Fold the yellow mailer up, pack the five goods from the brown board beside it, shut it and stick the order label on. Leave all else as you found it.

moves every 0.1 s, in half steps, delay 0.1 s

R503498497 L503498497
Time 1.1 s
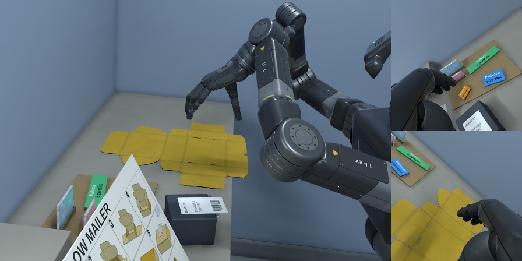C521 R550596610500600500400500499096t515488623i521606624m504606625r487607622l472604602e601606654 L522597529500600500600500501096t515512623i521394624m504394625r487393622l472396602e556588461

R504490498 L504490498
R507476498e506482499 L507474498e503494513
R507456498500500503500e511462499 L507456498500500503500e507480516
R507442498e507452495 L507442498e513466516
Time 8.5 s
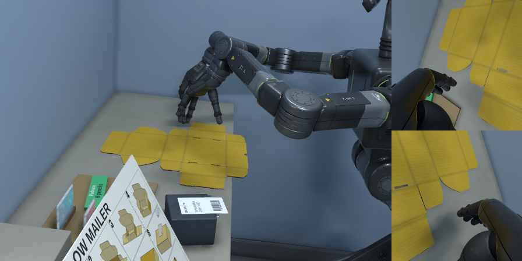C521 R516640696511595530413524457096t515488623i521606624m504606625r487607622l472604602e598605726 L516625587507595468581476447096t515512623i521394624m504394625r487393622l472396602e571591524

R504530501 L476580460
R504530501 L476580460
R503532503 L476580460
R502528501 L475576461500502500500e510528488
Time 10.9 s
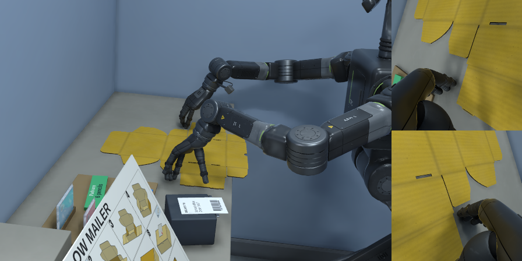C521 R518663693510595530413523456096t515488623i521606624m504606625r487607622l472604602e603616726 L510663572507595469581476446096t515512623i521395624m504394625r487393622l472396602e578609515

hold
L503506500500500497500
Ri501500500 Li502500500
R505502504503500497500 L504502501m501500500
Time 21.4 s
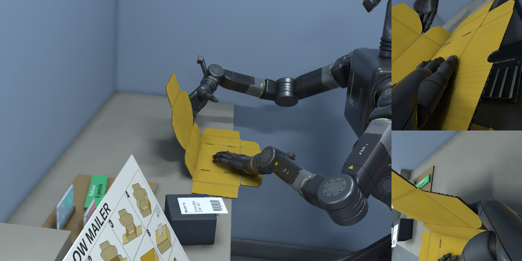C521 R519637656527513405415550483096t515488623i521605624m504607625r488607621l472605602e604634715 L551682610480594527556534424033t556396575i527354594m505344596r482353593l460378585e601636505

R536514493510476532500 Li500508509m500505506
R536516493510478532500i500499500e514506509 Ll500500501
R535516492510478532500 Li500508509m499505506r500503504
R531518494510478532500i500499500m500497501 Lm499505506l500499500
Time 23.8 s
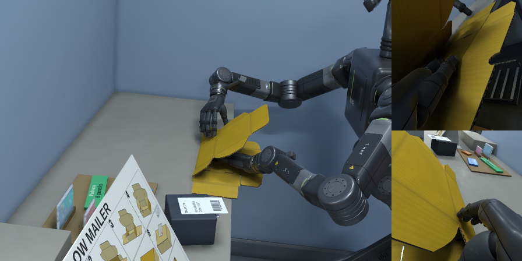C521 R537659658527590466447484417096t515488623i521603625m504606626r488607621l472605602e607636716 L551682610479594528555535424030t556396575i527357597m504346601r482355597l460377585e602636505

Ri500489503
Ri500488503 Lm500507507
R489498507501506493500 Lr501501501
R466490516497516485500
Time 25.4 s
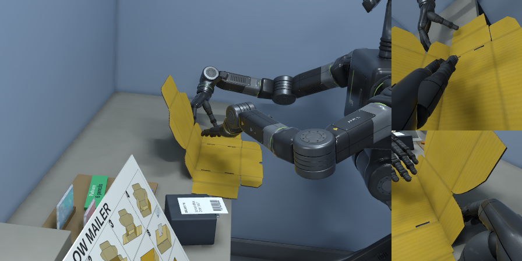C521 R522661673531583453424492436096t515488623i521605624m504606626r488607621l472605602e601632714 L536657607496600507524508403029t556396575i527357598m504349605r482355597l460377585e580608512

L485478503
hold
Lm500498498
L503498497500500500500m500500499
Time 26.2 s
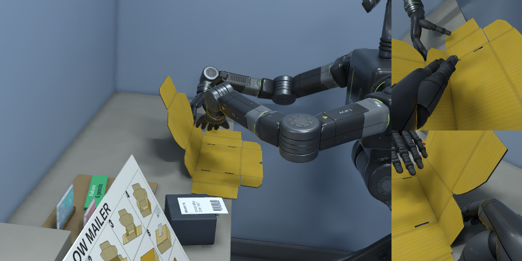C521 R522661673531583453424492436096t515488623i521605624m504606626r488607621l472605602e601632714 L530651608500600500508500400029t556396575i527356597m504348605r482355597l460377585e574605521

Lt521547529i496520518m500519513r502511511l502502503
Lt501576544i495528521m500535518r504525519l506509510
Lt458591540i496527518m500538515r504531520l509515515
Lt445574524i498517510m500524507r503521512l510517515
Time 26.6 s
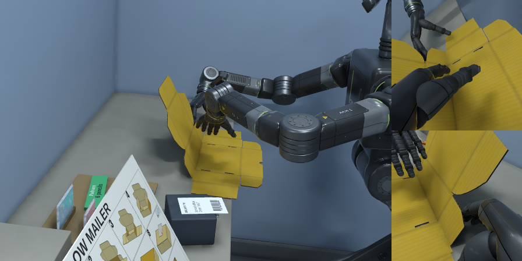C521 R522661673531583453424492436096t515488623i521605624m504606626r488607621l472605602e601632714 L530651608500600500508500400051t577436601i523374614m504367619r484366608l462380588e574605521

Lt453545505i499510505m500512502r502515506l506511508
Lt479521497r501508503
Lt490508498
R501496498502506494500i500496501r500496500l500497502 L502504501t495495501i500505502m500506500r500507501l501501501
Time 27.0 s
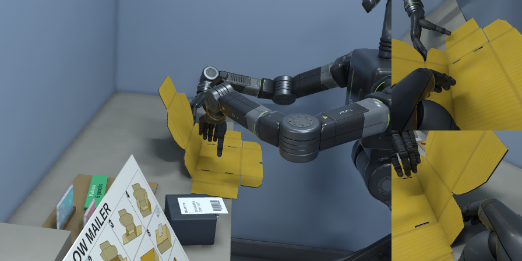C521 R522661673531583453424492436096t515488623i521605624m504606626r488607621l472605602e601632714 L530651608500600500508500400096t520509624i521393624m504393625r488391621l471398603e574605521

R501496498506514487500t500507502i500493502m500498500 L501516508497500500500t496493501l501502501
R501494498508522481500t500502501i500494501r500498500l500499501e503488513 L501526514497502500500t498488501i500510501m500510500r500510500l501505502
R504494498508524478500t500504501i500495500m500496500r500495500l500497502 L503528515496502502500t499490500i500512500m500512500r500511500l500507503
R504494498508524478500t500505500i501496500m500491500r500494500l500496502 L503528513494502501500t500489500i500511500m500512500r500511500
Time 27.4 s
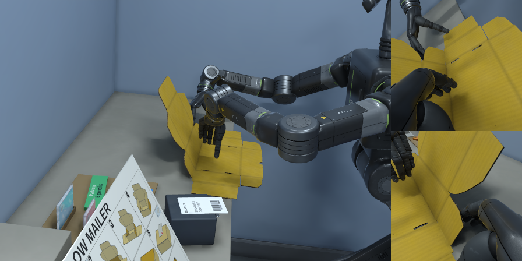C521 R522661673534582453418500442095t515492624i520599626m504604626r488603621l472602604e601631715 L530654609500600498508498400090t515504625i521400626m504399625r488399622l472401605e573606522

R503494497509524476500i501496500m500489500 L501528514t500489500i500510500m500512500r500511500l500507503
R503494497509524476500t500510500i500495500m500489500r500494500l500493503 L500530513497500500500t500488500i500512500m500512500r500511500l500510502
R503494497509524476500t500509500i500495500m500495500r500494500l500493503 L502532510497500500500t500494500i500511500m500511500r500511500l500510502
R504496498509524476500i500491500m500495500r500490500l501493503 L503534505t500496500i500503500m500505500r500505500
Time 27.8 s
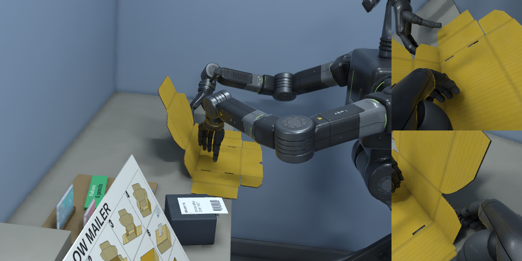C521 R523660672539578451411517457081t515497625i521594625m504593626r488597621l472597606e601629717 L530660612500600495507495400061t515490625i521415626m504415625r488413622l472410609e572608526

R503494497508524478500t500504499i500495500m500495500r500494500l501492502 L502536501t500498500i500503500m500504500r500505500l500505500
R514490496502520488500t500508500i500495500m500490500r500494500l500492501 L501532498t500497500i500502500
R536482491494510508500t500505500i500495500m500495500r500495500 Lt500501500i500501500m500501500
R549484483487500523500t500508500i500490500m500495500r500490500l500496500 Lt500494499i500504500m500502500
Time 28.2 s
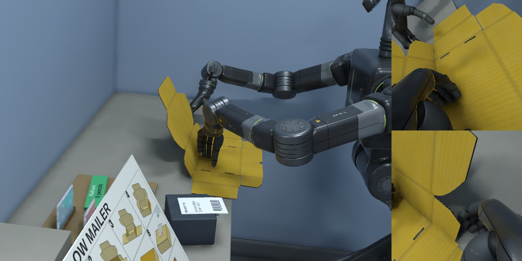C521 R524659672541575448409531473066t515506625i521587625m504586626r488588621l473586609e602627718 L530665614500600496507496400049t515486625i521422625m504422625r488421622l472419609e572611528

R547490474485492531500t500508500i500501500m500495500r500495500l500495500 Lt501488498i500507499m500503499
R536498462488492534500t500511500i500502500m500489500r500492500l500490500 Lt501486498i500507500m500503500
R522500451493494538500t500510500m500489500l500496500 Lt500503501i500499501m500498501
R510502444501496537500t500506499i500491499m500499499r500495500l500497500 Lt499508501i500497501m499497501
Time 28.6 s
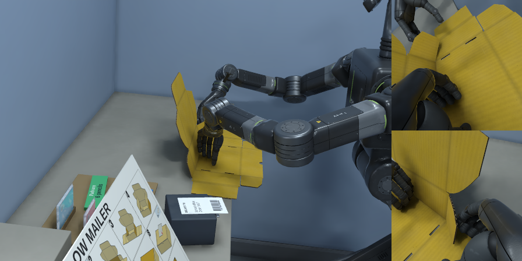C521 R532657667528577442405511469051t515516625i521585626m504579626r488580621l473579609e614634724 L530666614500600497507497400037t516476623i521425624m504425624r488422622l472420609e573612528

R499502440511498534500t501517496i500481498m500497498r500495500l500498500 Li500496501m499496501
R497502441521504525500t502529490i500474496m500493497r500494500l500495500 Lm499496501
R501502439529510515500t503530490i500479496m500490498l500495500
R502498440532514511500t502522492i500485497m500490499r500494500l500494500 Li500498501
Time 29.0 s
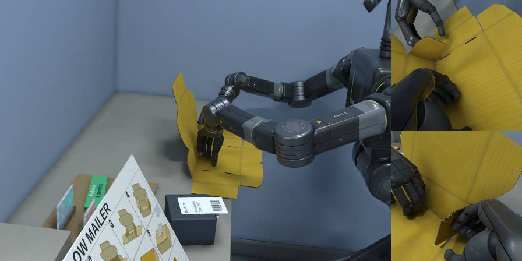C521 R532658657510585448405491469021t516534621i520568624m504572624r488573621l473575609e618638724 L530666614500600497507497400046t515484624i521423625m504423625r488422622l472420609e573612528

R501498444533516506500i500491498m500492499l500495500
R498500452533518506500t500505499m500494500
R492502465535518508500t498478508i501507503m500504503 Li500498501
R485506477535516508500i501509504m500507504
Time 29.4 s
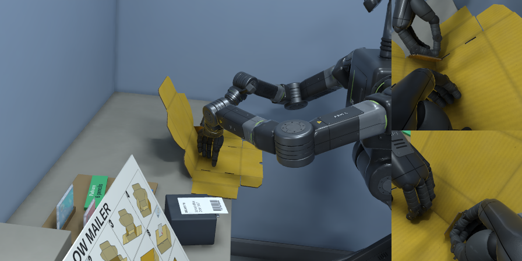C521 R532659646500595468403492477000t517550617i520558622m504560622r488567621l473568609e612639718 L530666614500600497507497400047t515484624i521422625m504422625r488422622l472420609e573612528

R477510484532512505500i501509503
R479510488525508505500i500504501m500504501 Li500498501
R487506494513504503500m500501500
Ri500499500
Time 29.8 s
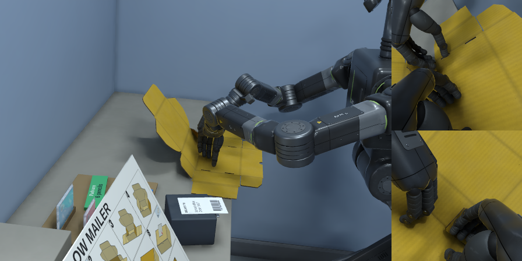C521 R528660643493599489402492484022t515529624i521566626m504566626r488567621l473568609e604639710 L530665614500600497507497400047t515484624i521422625m504422625r488422622l472420609e573612528

Li500498501m500498501
hold
hold
hold
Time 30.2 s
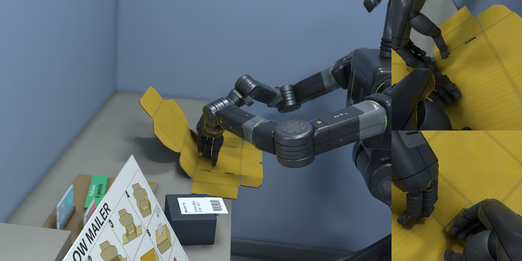C521 R528661643493599491402491485023t515528624i521566626m504566626r488567621l473568609e604639710 L530665614500600497507497400047t515484624i521422626m504422625r488422622l472420609e573611528

Rm500500499
hold
R498502499
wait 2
Rm499500501
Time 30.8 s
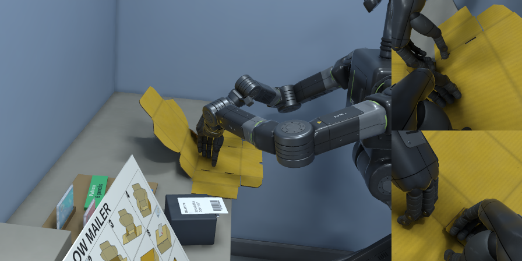C521 R528661643493599491402491485022t515528624i521565626m504566625r488567621l473568609e604639710 L530665614500600497507497400047t515484624i521422626m504422625r488422622l472420609e573611528

hold
R519490508
R552472522e525490539
R576468543501494506500t500494500i500506499m501506500r500505500l500506500e551484567
R579478564503484515500i500507500r500506500l500507500e582478589
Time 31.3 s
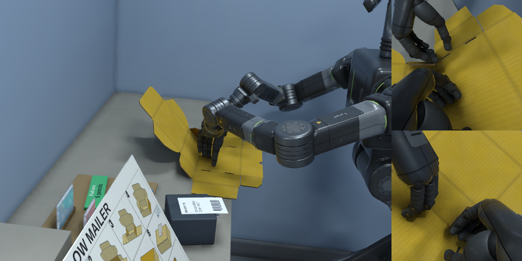C521 R534658646492599490402491484022t515528624i521565626m503566626r488567621l473568609e606638713 L530665614500600498507498400047t515484624i521422626m504422625r488422622l472420609e573611528

R576496574505478522500t500495500i500505500r500504500l500505500e609472601
R576502572506476528500t500493500i500507500m500507500r500507500l500507500
R575504548500480536500t500496500i500504500m500504500r500504500l500504500 Li500498500m500499500
R571504511492488542500t500491500i500509500m500509500r500509500l500508500 Li500498500
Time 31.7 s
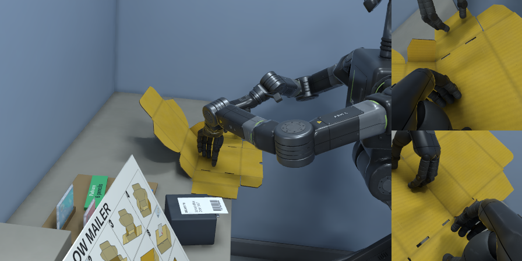C521 R549656660477597491408475470038t515520624i521574625m504574626r488574621l473577610e626633731 L530665614500600497507497400047t515484624i521422626m504422625r488422622l472420609e573611528

R566506482484494546500t500497500i500502500m500502500r500502500l500502500
R562506465481496549500t500493500i500507500m500507500r500507500l500506500
R561510454482496547500t500497500i500502500m500502500r500502500l500502500
R561512441484502541500t500492500i500507500m500507500r500507500l501505500
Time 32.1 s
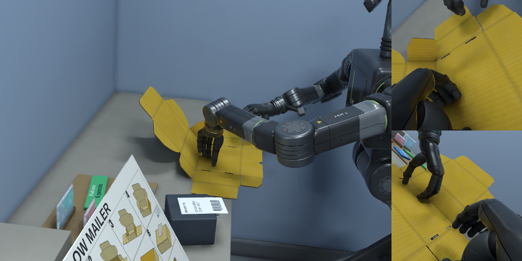C521 R561657656448583480423444470051t515514624i521580626m504580626r488581622l472583610e650633737 L530666614500600497507497400047t515484624i521422625m504422625r488422622l472420609e573612528

R558516426487510536500l501502500
R550516412489516530500t500496500l500502500
R537514422494516521500l499503500e597580355 Li500498501
R518506453497510510500e552538413
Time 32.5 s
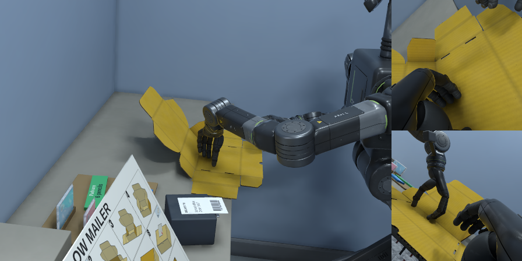C521 R572659641429566478437425480062t515508624i521585626m504586626r488586622l473586610e674653716 L530665614500600497507497400047t515484624i521422625m504422625r488422622l472420609e573612528

R503502484 Lm501499501
hold
Rl500501500 Li500500501
Lm500500501
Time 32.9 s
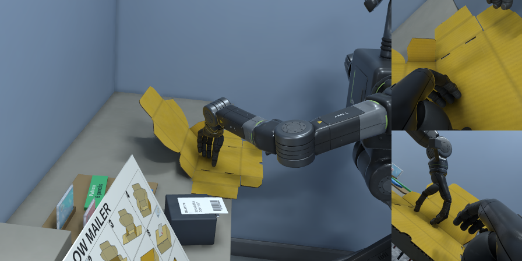C521 R573659637426564480438423482062t515508624i521585626m504586626r488586622l472589609e681658705 L530665614499600497507497400047t515484624i521422625m504422625r488422622l472420609e573611528

hold
hold
R496500499l500502499
hold
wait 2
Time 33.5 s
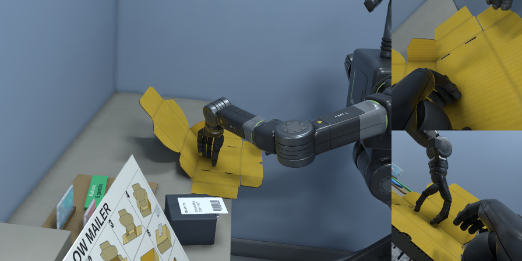C521 R573659637426564479438423482062t515508624i521585626m504586626r488586622l473588610e681658705 L530665614499600497507497400047t515484624i521422626m504422626r488422622l472420609e573611528

R496524486500502500500 Li501499500
R493546471498504499500 Lm499500500
R486556463498506499500
R478548467
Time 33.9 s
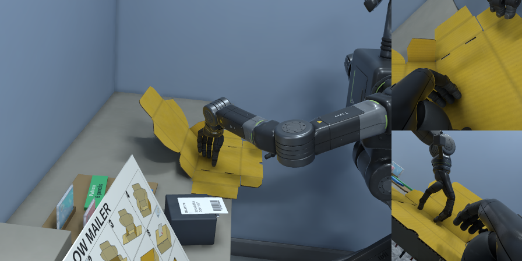C521 R573664635426564480438423483063t515508624i521585626m504586626r488586622l473587610e683660699 L530665614499600497507497400047t515484624i521423626m504422626r488422622l472420609e573611528

R459530477
R445504489e435522501
R452468492501502496500e416516530
R473442489502502488500e413510538
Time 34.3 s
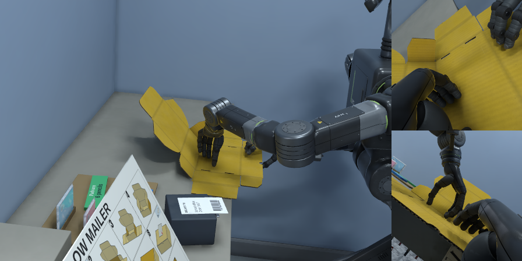C521 R566670630426564481438423485063t515508624i521585626m504586626r488586622l473587610e678665691 L530665614499600497507497400047t515484624i521422625m504422625r488422622l472420609e573611528

R483428486504500483500
R475430490505498478500 Lm500499500
R460436496506500474500
R443446500508502471500t501505501
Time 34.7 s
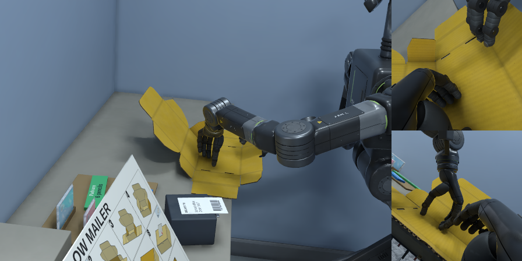C521 R561658628432572483430430484067t514504624i521585626m504586626r488586622l473587610e660667696 L530665614499600497507497400047t515484624i521422625m504422625r488422622l472420609e573612528

R432458502507506469500t501506501
R425470504507508469500t501508501
R421488506505510471500t500512501
R421502508506510474500t500514501
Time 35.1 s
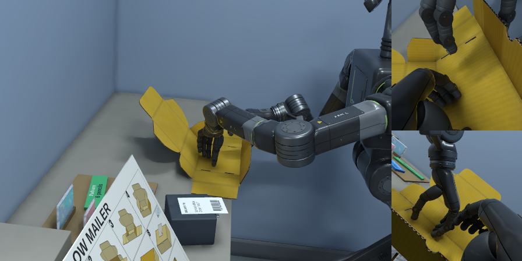C521 R550651629448585489417447483071t515500624i521585626m504586626r488586622l473587610e635666691 L530665614499600497507497400047t515484624i521422625m504422625r488422622l472420609e573611528

R431516509505508478500t500515501e432480479
R445520507503504484500t500515500
R465516505t500514500 Li500499500
Rt499512499i500502500
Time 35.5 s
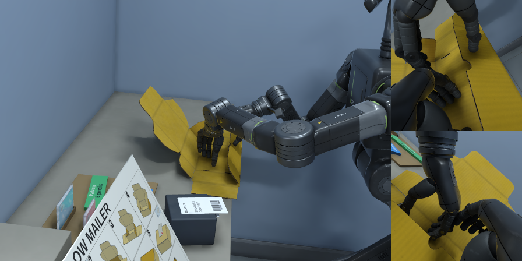C521 R538653630462592494409462485063t516506625i521584625m504586626r488586622l473587610e621663686 L530665613500600497507497400047t515484624i521422625m504422625r488422622l472420609e573612528

R490506502500502500500t499511499i500505500 Lm501500500
Ri500506500 Li499501501
Ri500507500
Ri501508500 Lm501500501
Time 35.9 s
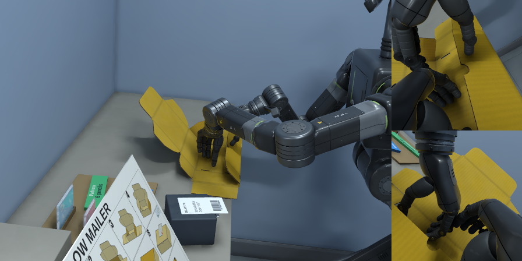C521 R537653630464593494408463486060t516508624i520582625m504586626r488586622l473587610e619662686 L530666613500600497508497400047t515484624i521421625m504422625r488422622l472420609e573612528

Rt498510499
R510498503498500509500l500499500 Lm501499501
R549484506498500519500i501509500 Li500501501
R580484521495500525500t499504500i501500500r500497500l499499499
R594496543495502525500t500502501i500492500m500498500l499501499
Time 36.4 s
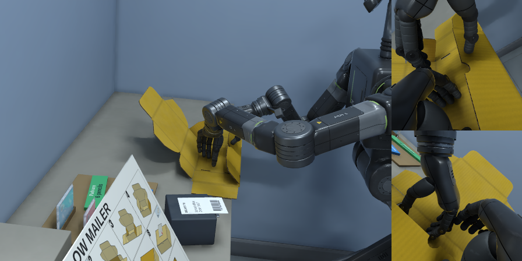C521 R541652630459591494410458486057t515515624i521589626m504586626r488586622l474584611e623664687 L530665614500600498507498400047t515484624i521422625m504423625r488422622l472420609e573612528

R582514567495498522500t500503501i499490500r500494500l499498498e631494598 Lm501498500
R563526584494488521500t500504500i499493500m500497500r500494500l499498498e634460634 Li500501500
R543532596495480519500t500506499i500494499m500496499e630424651 Li500501500
R532538603495474519500t500507498i500494499m500495499e622398645 Lm499500500
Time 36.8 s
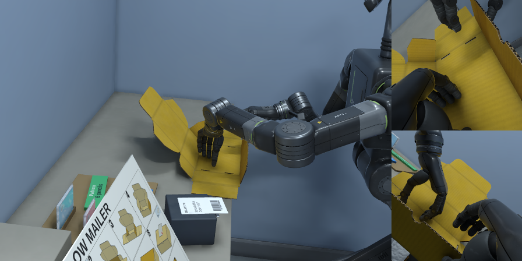C521 R557653641445583489418444485048t515518624i521580626m504584626r488580622l473580610e647663705 L530665613500600498507498400047t515484624i521422626m505422626r488422622l472420609e573611528

R521528582496478515500t500496500i500499500m500498500e589408603
R510516542498488509500m500497501e545450549
Re514486511
R497502497m500498500
